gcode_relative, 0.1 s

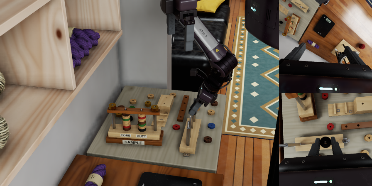R 306 -143 118, 42 -27 -87, -53 -85 0, 30. L 503 177 586, 0 0 -100, 0 100 0, 110. Base. Camera 902 1121 1014, -25 -83 -50, -95 31 -4

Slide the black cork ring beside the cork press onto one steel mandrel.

T1 G91 G1 X0.3 Y-0.1 Z-16.7 A0.0 B0.0 C0.0 S0.3
T2 G91 G1 X0.4 Y-0.3 Z-0.1
